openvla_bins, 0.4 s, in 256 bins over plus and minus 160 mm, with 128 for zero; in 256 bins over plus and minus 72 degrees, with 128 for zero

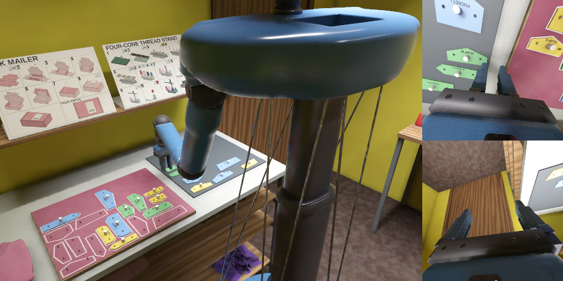R 466 -59 1545, -28 51 82, -86 26 -45, 94. L -205 125 1447, 2 89 46, -74 32 -59, 26. Base. Camera 846, -2 -89 -46

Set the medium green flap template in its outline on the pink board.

128 128 128 128 128 128 255 165 122 158 128 128 128 70 128 128 128
